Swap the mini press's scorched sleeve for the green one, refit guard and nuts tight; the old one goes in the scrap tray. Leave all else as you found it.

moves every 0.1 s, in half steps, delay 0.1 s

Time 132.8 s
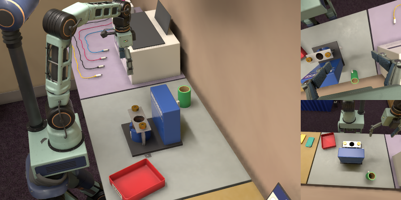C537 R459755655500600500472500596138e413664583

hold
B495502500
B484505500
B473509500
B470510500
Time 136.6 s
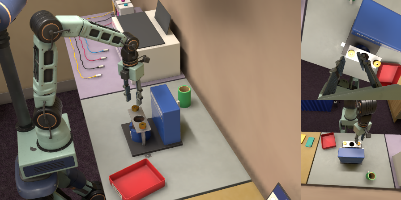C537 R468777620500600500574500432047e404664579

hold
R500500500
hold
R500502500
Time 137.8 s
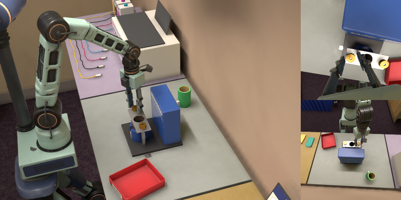C537 R468785620500600500568500426047e408665580

R500500500500500500460
R500500500500500500460
R500500500500500500461
hold
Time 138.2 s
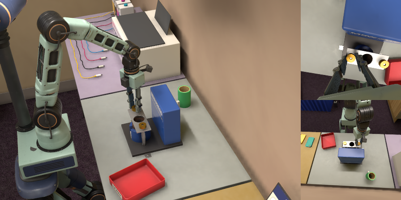C537 R468785620500600500568500426032e408665580

hold
R500500500500476500500
R500498500500432500500
R500498500500400502500
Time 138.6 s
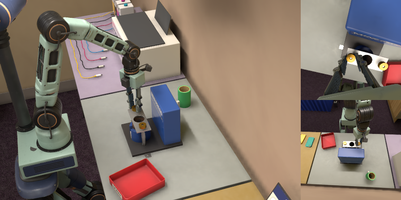C537 R468785620500600500583500444031e408665579

R500498500500388502500
R500498500500388502500e509502489
R500498500500390502500
R500498500500390502500
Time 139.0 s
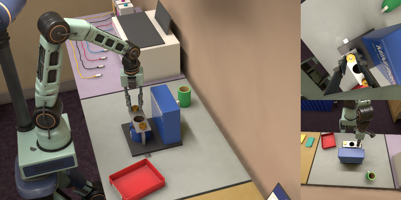C537 R468785620501600500597499524031e409665578

R500498500500388502500
R500498500500388502500
R500498500500390502500
R500498500500390502500
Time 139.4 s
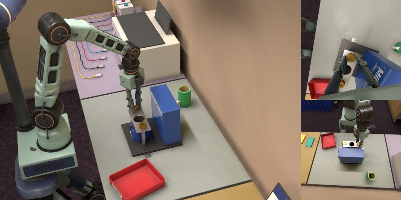C537 R468785620500600501538499593031e409666577

R500498500498390502500
R500498500498390500500e513502486
R500498500500390500500
R500498500500390500500
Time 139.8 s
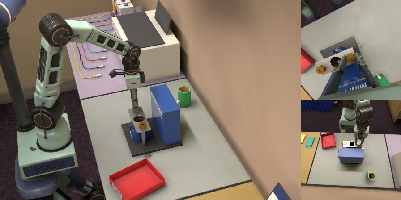C537 R468785620500600500457500590031e411666574

R500498500500390500500
R500498500500390500500
R500498500500390500500
R500498500500388500500
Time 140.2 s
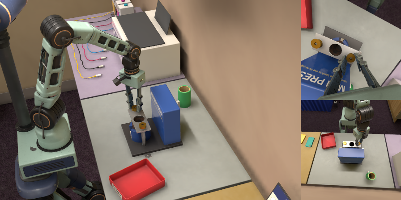C537 R468785620500600500408500538031e413666572

R500498500500388500500e518506478
R500498500500390500500
R500498500500388500500
R500498500500390500500
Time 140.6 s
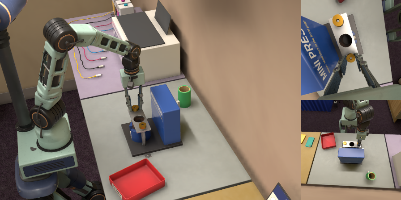C537 R468785620500600500415500447031e416668567

R502498500500390500500e526516463
R502498500500390500500
R502498500500388500500
R502498500500390500500
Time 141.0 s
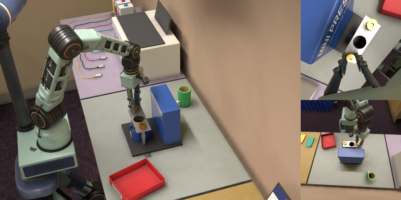C537 R468785620500600500472500404031e422671558

R502498500500392500500
R502498500500416500500
R502498500500458500500
hold
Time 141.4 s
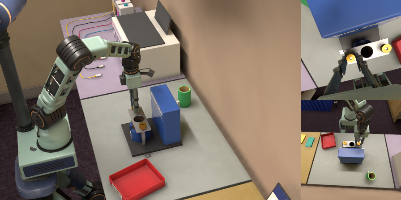C537 R468785620500600500531500405031e429676551

hold
R502498500500502500510
hold
hold
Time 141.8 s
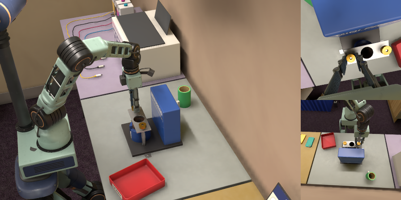C537 R468784620501600500531500405042e429676551

hold
R498500500500508500500
R498500500500546502500
R498500500500588502500
